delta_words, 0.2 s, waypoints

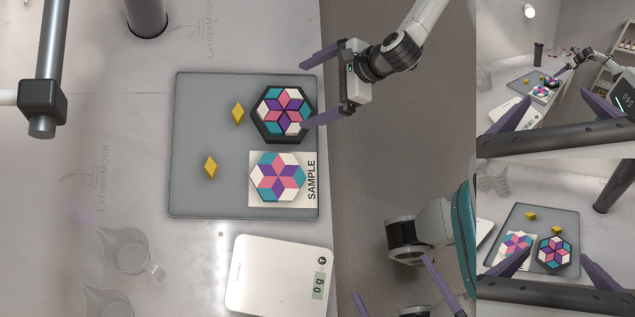R 152 1375 612, -61 79 1, 2 0 100, 128. L 276 1229 185, -30 36 88, 84 -33 42, 128. Camera 2414, 0 95 32, 100 0 0

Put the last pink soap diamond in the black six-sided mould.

done
